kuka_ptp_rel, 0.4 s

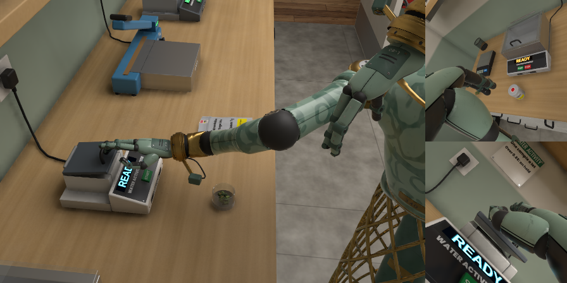R joints 90 0 -52 91 19 57 49, 483 -478 73, 56 -43 -71, 56 -43 70, 24, tips 40 71 67, 22 120 81, 3 95 104. L joints 150 -2 88 64 112 97 -113, 346 -46 386, 0 0 -100, -100 0 0, 81, tips 13 10 103, 18 -89 104, 3 -89 105. Torso joints 741. Camera 755 163 720, -48 -59 -65, -78 63 1

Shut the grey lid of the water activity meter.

R: PTP_REL {A1 -1.34, A2 -1.33, A3 1.32, A4 2.25, A5 2.39, A6 2.46, A7 -0.75}
R: GRIP(24.5)
L: PTP_REL {A1 0.02, A2 0.06, A3 0.01, A4 0.03, A5 0.01, A6 0.02, A7 -0.01}
